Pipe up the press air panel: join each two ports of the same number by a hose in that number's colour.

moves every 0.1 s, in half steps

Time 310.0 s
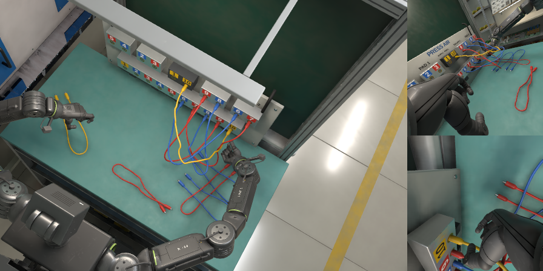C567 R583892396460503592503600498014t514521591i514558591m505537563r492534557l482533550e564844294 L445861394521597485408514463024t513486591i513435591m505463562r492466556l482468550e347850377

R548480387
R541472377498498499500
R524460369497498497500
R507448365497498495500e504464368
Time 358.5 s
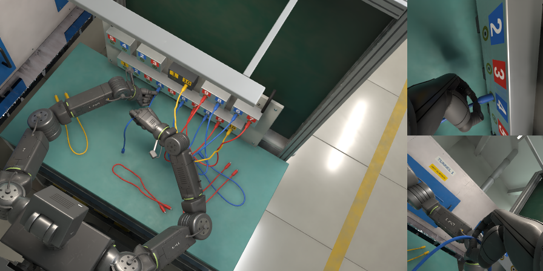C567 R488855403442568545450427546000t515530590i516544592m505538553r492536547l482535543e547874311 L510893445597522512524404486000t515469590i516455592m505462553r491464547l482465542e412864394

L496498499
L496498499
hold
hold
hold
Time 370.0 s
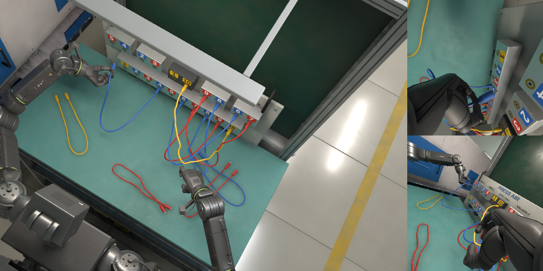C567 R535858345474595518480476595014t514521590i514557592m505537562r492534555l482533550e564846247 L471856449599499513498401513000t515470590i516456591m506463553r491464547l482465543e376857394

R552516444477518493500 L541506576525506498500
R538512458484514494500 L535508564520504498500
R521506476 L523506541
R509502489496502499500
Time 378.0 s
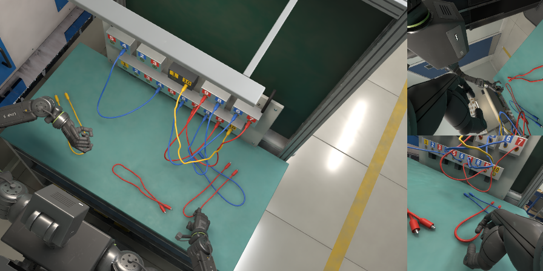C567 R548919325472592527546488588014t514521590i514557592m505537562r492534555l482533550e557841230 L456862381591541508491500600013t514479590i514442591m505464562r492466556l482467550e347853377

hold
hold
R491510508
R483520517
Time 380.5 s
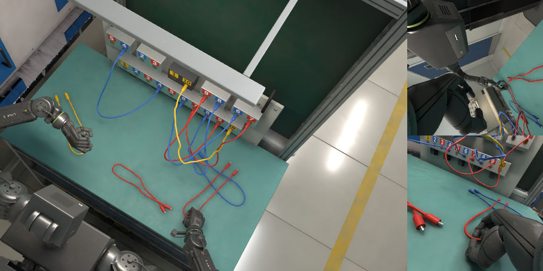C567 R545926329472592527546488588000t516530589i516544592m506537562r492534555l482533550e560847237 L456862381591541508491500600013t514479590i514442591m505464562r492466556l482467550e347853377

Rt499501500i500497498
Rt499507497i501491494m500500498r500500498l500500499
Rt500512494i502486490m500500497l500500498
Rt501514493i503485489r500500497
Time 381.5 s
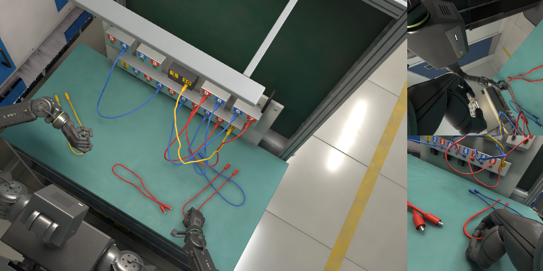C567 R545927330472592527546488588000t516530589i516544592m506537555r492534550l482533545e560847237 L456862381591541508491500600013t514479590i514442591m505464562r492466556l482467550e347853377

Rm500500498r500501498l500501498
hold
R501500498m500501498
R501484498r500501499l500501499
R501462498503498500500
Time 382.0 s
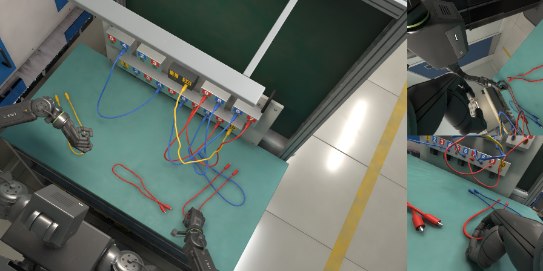C567 R545925330472592527546488588000t516530589i516544592m506538553r492535548l482535543e560847237 L456862382591541508491500600013t514479590i514442591m505464562r492466556l482467550e347853377

R498428499510490498500t500512495i503487491
R496408499515480497500t500507497i502491494r499501499
R496410499517476496500t500506498i502492495
R496424499515478497500t500507497i502491494
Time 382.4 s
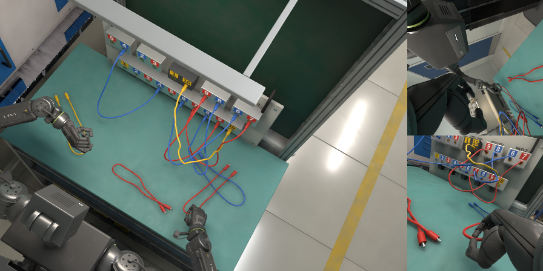C567 R544911330471591531536481591000t516530589i516544592m506538553r491536547l482535543e557841231 L456862381591541508491500600013t514479590i514442591m505464562r492466556l482467550e347853377

R496436499515480497500t500509496i502489493
R497442500515480497500t500511496i503488492e492456491
R498442499514482496500t500512494i503487490
R501442498514484496500t501513493i503485489e500406528
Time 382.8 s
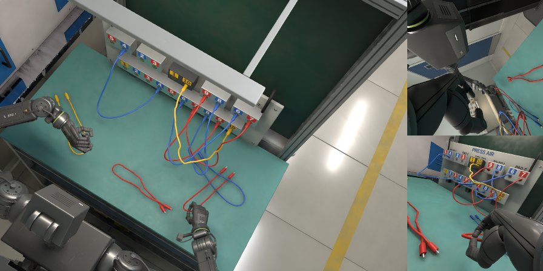C567 R544901330469588535526473593000t516531589i516544592m506538553r491536547l482535543e555834228 L456862381591541508491500600013t514479590i514442591m505464562r492466556l482467550e347853377

R497444500514482496500t501514492i504484488e501388548
R493444505514480496500e499390557
R490446505514480499500
R493444502514480499500
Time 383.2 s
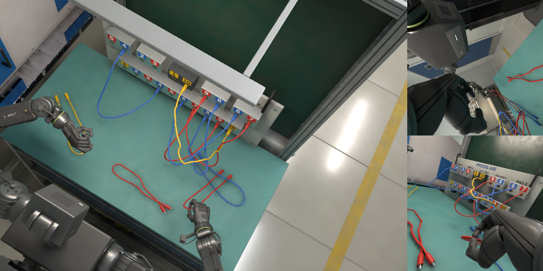C567 R544892330467586538515465592000t516531589i516544592m506538553r491536547l482535543e555815236 L456862382591541508491500600013t514479590i514442591m505464562r492466556l482467550e347853377

R493422499518474497500
R490394502525464495500
R479372509528458495500
R470366517529456493500
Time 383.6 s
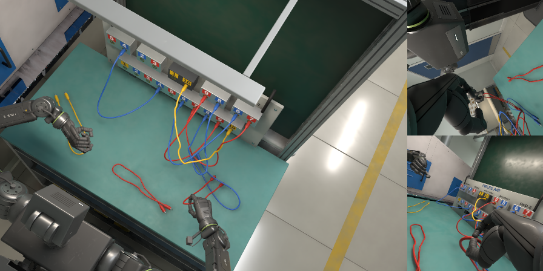C567 R542874332461582542495452588000t516531589i516544592m506538553r491536547l482535543e549800242 L456862381591541508491500600013t514479590i514442591m505464562r492466556l482467550e347853377

R458368528528460495500e463446516
R449374538528462495500e471460512
R436384548524468497500
R427394559521472497500e501496508
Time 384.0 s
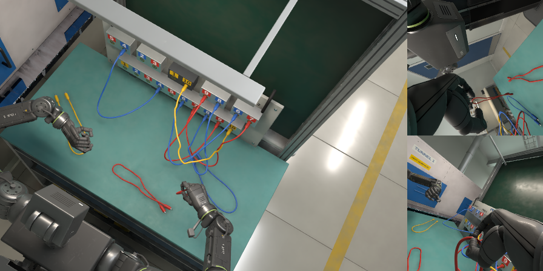C567 R532852339455577545475441577000t516531589i516544592m506538553r491536547l482535543e543791245 L456862381591541508491500600013t514479590i514442591m505464562r492466556l482467550e347853377

R419404565520474498500e514508514
R414412568520476498500e520508530
R410420573518478497500e516498550
R405428579518480497500e514492567
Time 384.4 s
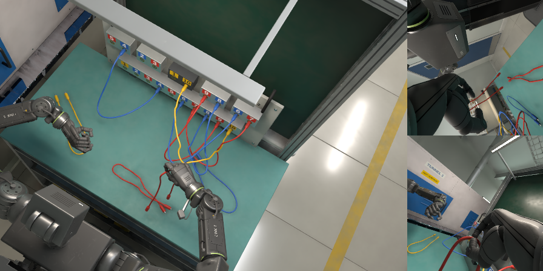C567 R517838351450574545463435566000t516531589i516544592m506538553r491536547l482535543e545791250 L456862381591541508491500600013t514479590i514442591m505464562r492466556l482467550e347853377

R401438584517482499500e522502576
R399444585517482499500e527512586
R399450585516484500500e528518594
R401454584514484499500e523522603
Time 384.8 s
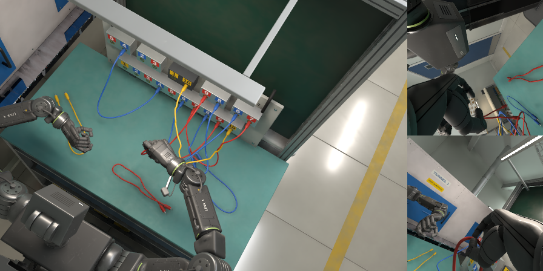C567 R500829366446571544454431556000t516531589i516544592m506538553r491536547l482535543e548790264 L456862382591541508491500600013t514479590i514442591m505464562r492466556l482467550e347853377

R407460579514486499500e520526603
R417466571513488500500e515528597
R434472557510492501500e511528580
R452478541510494501500
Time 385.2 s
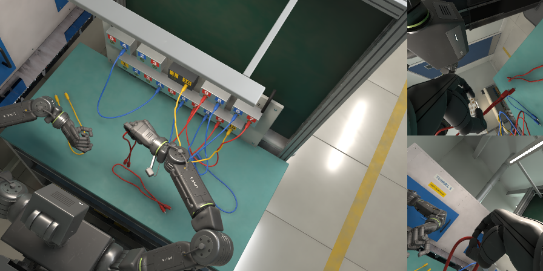C567 R485824378443569544449428548000t516531589i516544592m506538553r491536547l482535543e550794281 L456862382591541508491500600013t514479590i514442591m505464562r492466556l482467550e347853377

R474486525
hold
R499496502
hold
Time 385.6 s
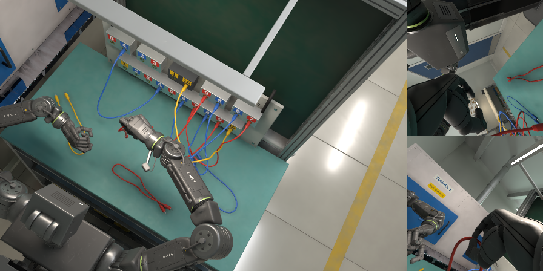C567 R483822381442568545449427546000t516531589i516544592m506538553r491536547l482535543e550795286 L456862382591541508491500600013t514479590i514442591m505464562r492466556l482467550e347853377

hold
hold
hold
hold
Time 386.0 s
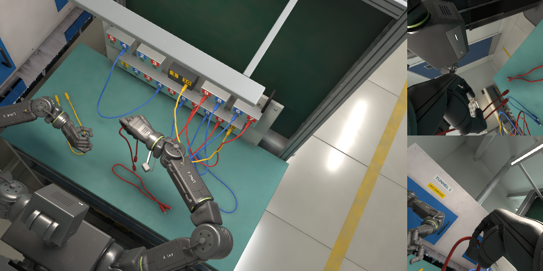C567 R483822381442568545449427546000t516531589i516544592m506538553r491536547l482535543e550795285 L456862382591541508491500600013t514479590i514442591m505464562r492466556l482467550e347853377

R503498497
hold
hold
hold
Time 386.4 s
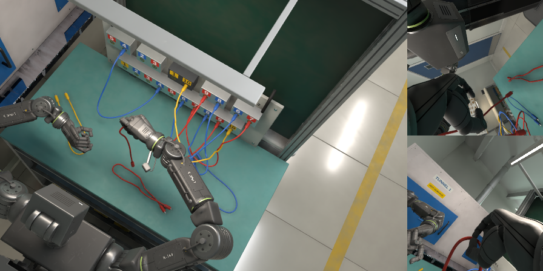C567 R483822381442568545449427546000t516531589i516544592m506538553r491536547l482535543e550795285 L456862382591541508491500600013t514479590i514442591m505464562r492466556l482467550e347853377

hold
hold
R501500496
hold
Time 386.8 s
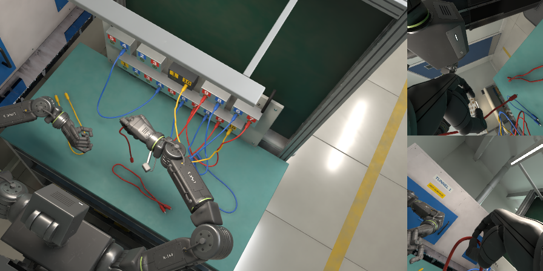C567 R483822381442568545449427546000t516531589i516544592m506538553r491536547l482535543e550795285 L456862382591541508491500600013t514479590i514442591m505464562r492466556l482467550e347853377

hold
hold
hold
hold
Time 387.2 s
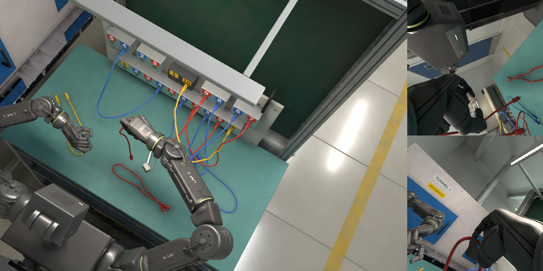C567 R483822381442568545449427546000t516531589i516544592m506538553r491536547l482535543e550795285 L456862382591541508491500600013t514479590i514442591m505464562r492466556l482467550e347853377

hold
hold
hold
hold
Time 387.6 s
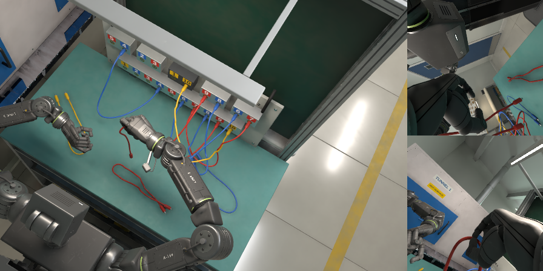C567 R483822381442568545449427546000t516531589i516544592m506538553r491536547l482535543e550795285 L456862382591541508491500600013t514479590i514442591m505464562r492466556l482467550e347853377

hold
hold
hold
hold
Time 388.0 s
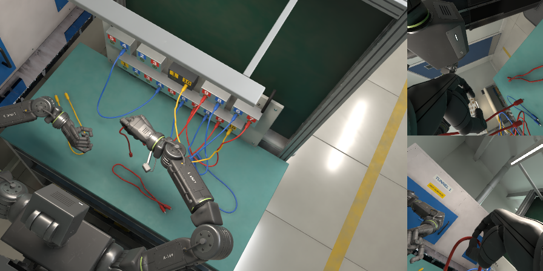C567 R483822381442568545449427546000t516531589i516544592m506538553r491536547l482535543e550795285 L456862382591541508491500600013t514479590i514442591m505464562r492466556l482467550e347853377

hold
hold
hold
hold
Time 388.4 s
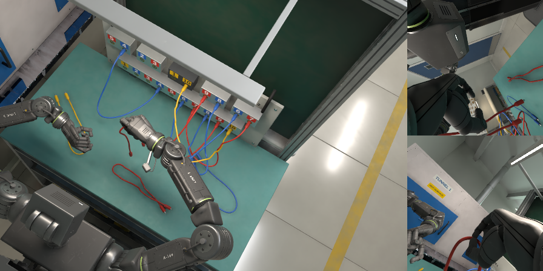C567 R483822381442568545449427546000t516531589i516544592m506538553r491536547l482535543e550795285 L456862382591541508491500600013t514479590i514442591m505464562r492466556l482467550e347853377

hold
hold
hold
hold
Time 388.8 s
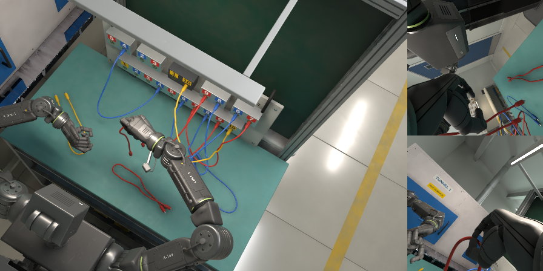C567 R483822381442568545449427546000t516531589i516544592m506538553r491536547l482535543e550795285 L456862382591541508491500600013t514479590i514442591m505464562r492466556l482467550e347853377

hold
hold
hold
L526510503504506498500
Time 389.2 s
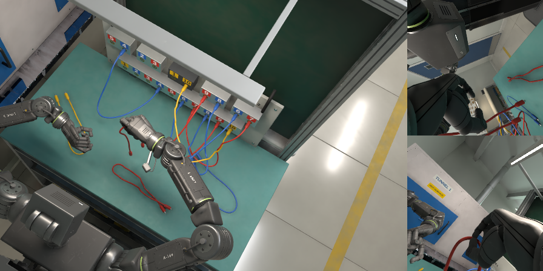C567 R483822381442568545449427546000t516531589i516544592m506538553r491536547l482535543e550795285 L456862382591541508491500600013t514479590i514442591m505464562r492466556l482467550e347853377

L555524510511512496500
L586540515516518493500
L605546521521520491500e607554559
L613552522522522492500
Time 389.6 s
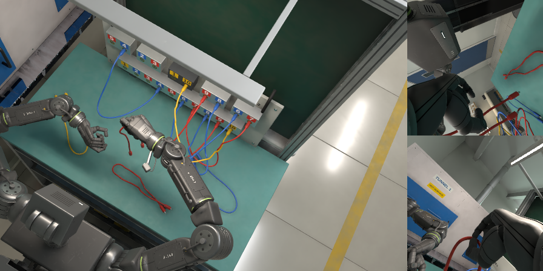C567 R484822381442568545449427546000t516531589i516544592m506538553r491536547l482535543e550795285 L470869385593536501502491600013t514479590i514442591m505464562r492466556l482467550e360861385

L613550522522520492500
L600546518519518493500
L582536514516514493500
L550522508512510495500
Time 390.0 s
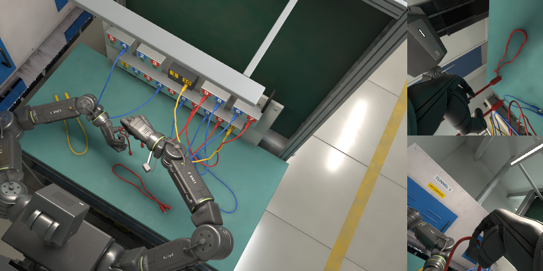C567 R484822381442568545449427546000t516531589i516544592m506538553r491536547l482535543e550795285 L487876388594532495512481597013t514479590i514442591m505464562r492466556l482467550e379868391

L524510502
hold
hold
R498498499
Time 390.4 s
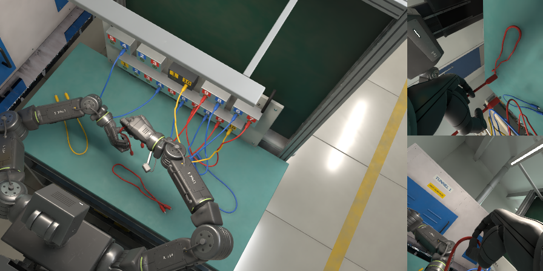C567 R483822381442568545449427546000t516531589i516544592m506538553r491536547l482535543e550795285 L489877388595532494513478597013t514479590i514442591m505464562r492466556l482467550e382869392

hold
L504502498
L518510494499500502500
L533516491
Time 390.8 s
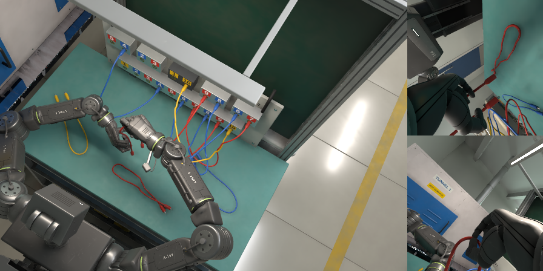C567 R483822381442568545449427546000t516531589i516544592m506538553r491536547l482535543e550795285 L490878388595532494513479597013t514479590i514442591m505464562r492466556l482467550e383869392

L543516489
L546510489
L542504491
L535500493
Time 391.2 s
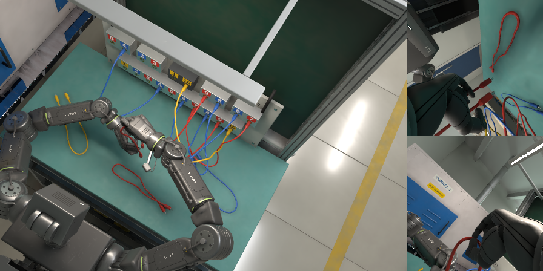C567 R484822381442568545449427546000t516531589i516544592m506538553r491536547l482535543e550795285 L498880386594532494514479597013t514479590i514442591m505464562r492466556l482467550e390870393

hold
hold
hold
hold
Lt500499500i500501500
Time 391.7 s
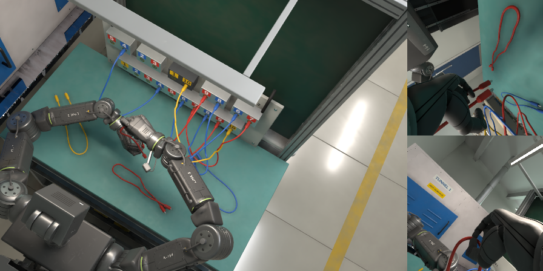C567 R484822381442568545449427546000t516531589i516544592m506538553r491536547l482535543e550795285 L500880386594532494514479597013t514479590i514442591m505464562r492466556l482467550e393870393

Lt501495500i501505500
hold
Lt500496500i500505500
Lt500498500i500505500
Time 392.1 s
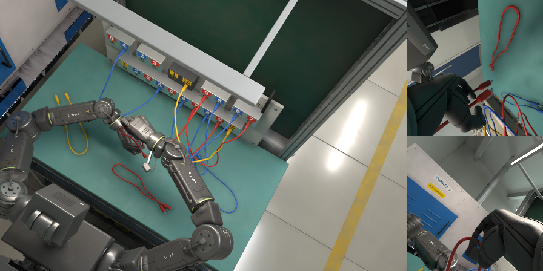C567 R484822381442568545449427546000t516531589i516544592m506538553r491536547l482535543e550795285 L500880386594532494513479597007t515475591i515447592m505464562r492466556l482467550e393870393

Li501505500
Lt500499500i501505500
Lt500498500i501505500
Lt500497500i500505500
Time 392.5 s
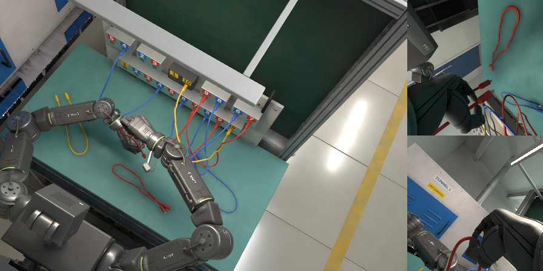C567 R484822381442568545449427546000t516531589i516544592m506538553r491536547l482535543e550795285 L500880386594532494513479597002t515473591i516453592m506464562r492466556l482467550e393870393

Lt500496500i500505500
Lt500496500i501505499
Lt500495499i501503499
Lt500494499i500500499
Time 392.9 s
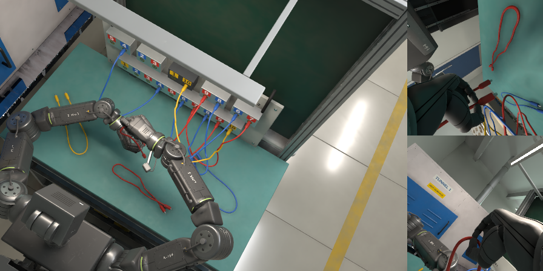C567 R484822381442568545449427546000t516531589i516544592m506538553r491536547l482535543e550795285 L500880386594532494513479597000t515471592i516456593m506464562r492466556l482467550e393870393

Lt500498499i500502499
Lt501492495i501509494m500500499r500500498l501500499
Lt501491495i502511494m500500497l501500498
Lt501492495i501509494r500500497
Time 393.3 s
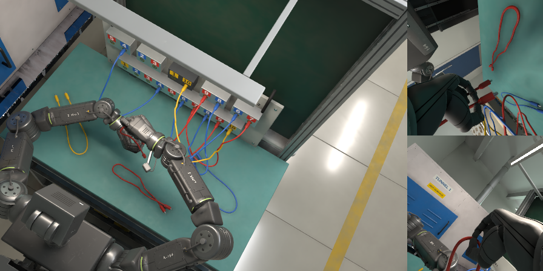C567 R484822381442568545449427546000t516531589i516544592m506538553r491536547l482535543e550795285 L500880386594532494513479597000t515470591i518456592m506464561r492466555l482467549e393870393

Lt500491495i500509494m500500497l500500498
Lt501490495i502510494m500500497r500500498l500500498
Lt501489494i502510493r500500498l500500498
Li502511493m500500497r500500498l500500498
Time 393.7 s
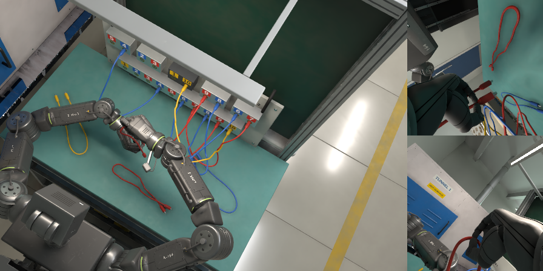C567 R484822381442568545449427546000t516531589i516544592m506538553r491536547l482535543e550795285 L500880386594532494513479597000t515470591i516456592m506463557r492467552l482467547e393870393

Lt502488493r500500498
Lt501487493i502512492m500500498r500500498l500499498
Lt501487492i502513491m500499498r500499498
Lt501486492l500499498
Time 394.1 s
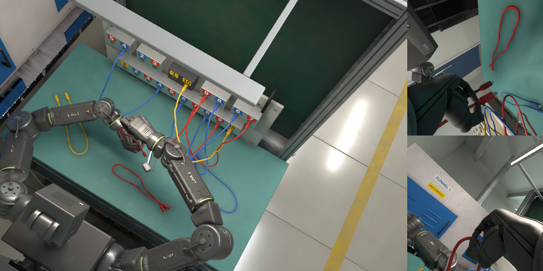C567 R484822381442568545449427546000t516531589i516544592m506538553r491536547l482535543e550795285 L500880386594532494513479597000t515470591i516456592m506463555r492466550l482466544e393870393

Li503514490r500499498
Lt502485491m500500499l500499499
L498496499t502484490i503515489r500499499
R500500503 L492486506513502500500
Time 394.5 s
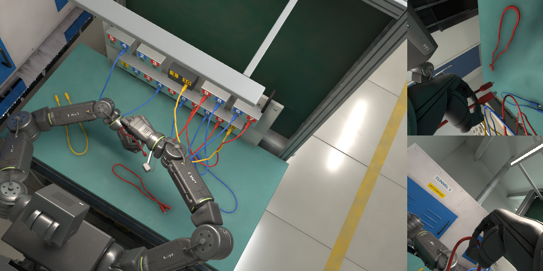C567 R484822381442568545449427546000t516531589i516544592m506538553r491536547l482535543e550795285 L500880386594532494513479597000t515470591i516456592m506463553r492465548l482465543e393870393

R505502510 L483470517528504500500
R509504518 L470450532551508498500r499499499
R513504524e499508523 L460434542567512499500
R517504530e502514528 L453424549578514498500t502483490
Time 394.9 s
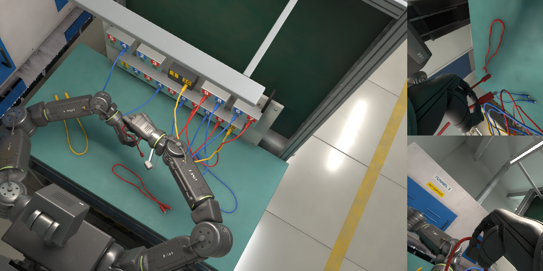C567 R485823384442568545449427545000t516531589i516544592m506538553r491536547l482535543e550796287 L496873391594533498517456588000t515470591i516456592m506463553r491464547l482465543e390863395

R520506535e503514531 L453420552582516499500t502482489i503517488e471418512
R522508536e497510534 L458422556582516499500t503480487i504518486e471412510
R523508538e494508535 L464428561582514499500i504519485e469408505
R523508538e494514535 L476440572582514499500t503479486i504519484e480422502
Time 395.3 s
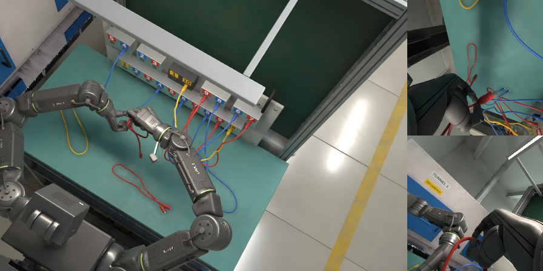C567 R489824390442568545449427546000t516531589i516544592m506538553r491536547l482535543e549797292 L489860401595530505523420555000t515470591i516456592m506463553r491464547l482465543e384848397

R522506539e499520536 L492450584582514499500t503479485
R522508539e504530535 L517470598577514499500t503478485i505520483
R522508539e510540535 L539488609572514498500t503478484
R522508539e514550536 L555508609561510499500
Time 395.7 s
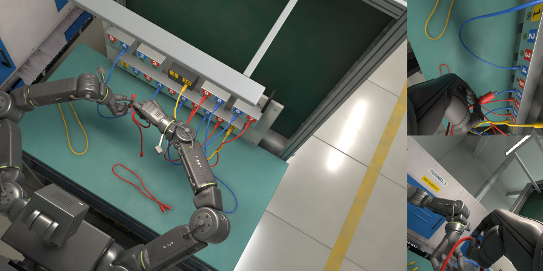C567 R493826397442568545449427546000t516531589i516544592m506538553r491536547l482535543e550802298 L490854418596526510525404511000t515470591i516456592m506463553r491464547l482465543e386841398

R522506536e514554536 L559516604550508500500
R520504532e514554533 L555522593533504499500
R517504527e512552529 L550524584520502498500
R512502520e509544523 L542524572
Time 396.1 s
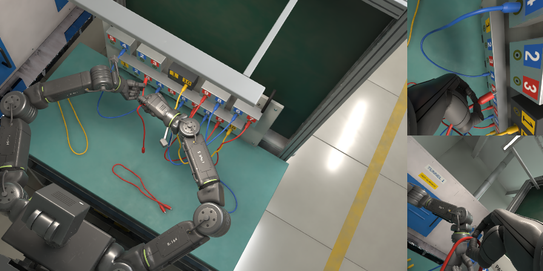C567 R496827404442568545449427546000t516531589i516544592m506538553r491536547l482535543e552810303 L500857435597523511524404488000t515469591i516456592m506463553r491464547l482465543e396842399

R510502516e506538521 L535524558
Re504526514 L523516538
hold
hold
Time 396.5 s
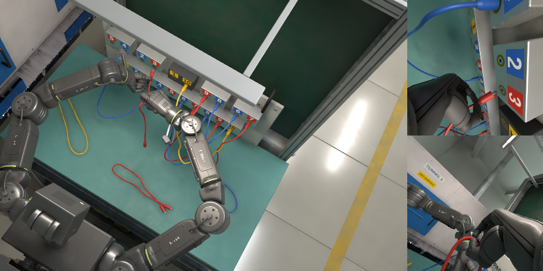C567 R498827406442568545449427546000t516531589i516544592m506538553r491536547l482535543e553815305 L504860443597523511524404486000t515469591i516456592m506463553r491464547l482465543e404843399

Lt503481487i505518486m500499499
Lt502485491i503514490r500499499l500500499
Lt501489494i502511493
L500500497
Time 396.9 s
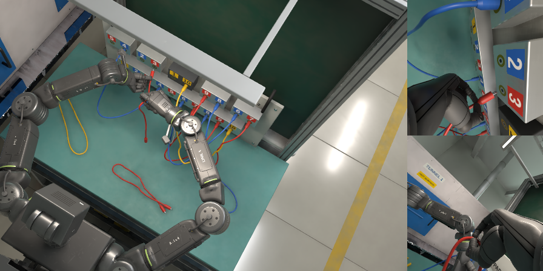C567 R498827406442568545449427546000t516531589i516544592m506538553r491536547l482535543e553815305 L504860443597522512524404486000t515470591i516456592m506462552r491464546l481465542e404843399

hold
R497500497 L501500496
hold
Ll500500501
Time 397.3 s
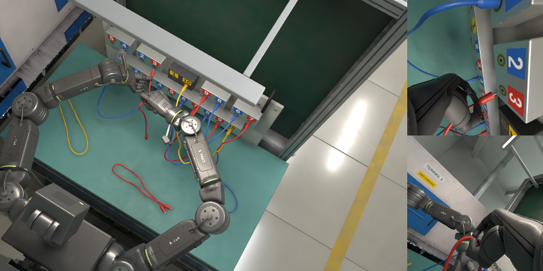C567 R497827406442568545449427546000t516531589i516544592m506538553r491536547l482535543e553815305 L505860443597522512524404487000t515470591i517456592m506462552r491463546l481465542e404843399

R498498499
hold
hold
Ll501500500
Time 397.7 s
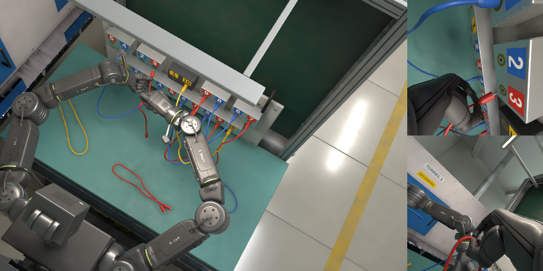C567 R497827406442568545449427546000t516531589i516544592m506538553r491536547l482535543e553815305 L505860443597522512524404487000t515470591i517456592m506462552r491463546l481465543e404843399

hold
hold
hold
hold
